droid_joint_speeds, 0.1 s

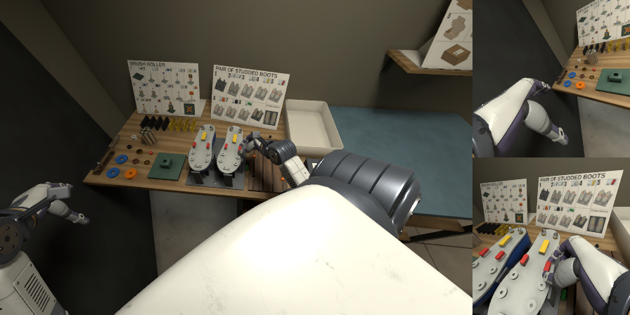R joints -24 14 22 131 24 -57 54, 432 -344 130, 50 45 -74, 68 -73 2, 11, tips 15 28 124, 15 64 126, 6 45 62, -10 43 56, -22 41 51. L joints 19 18 -10 135 12 -102 28, 497 197 253, 18 -9 -98, -98 -8 -18, 96, tips 15 12 123, 21 -106 124, 4 -106 125, -13 -107 122, -28 -104 102. Torso joints 818. Base. Head -40 54. Camera 106 -46 671, 45 -37 -81, -64 -77 0

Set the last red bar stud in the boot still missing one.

[0.00, 0.01, 0.02, 0.02, 0.05, -0.01, 0.01, 1.00, 0.000, 0.000, 0.000, 0.000, 0.000, 0.000, 0.000, 0.000, 0.000, 0.000, 0.000, 0.000, 0.000, 0.000, 0.000, 0.00, 0.00, 0.00, 0.00, 0.00, 0.00, 0.00, 0.00, 0.000, 0.000, 0.000, 0.000, 0.000, 0.000, 0.000, 0.000, 0.000, 0.000, 0.000, 0.000, 0.000, 0.000, 0.000, 0.000, 0.000, 0.000, 0.00, 0.00, 0.00]
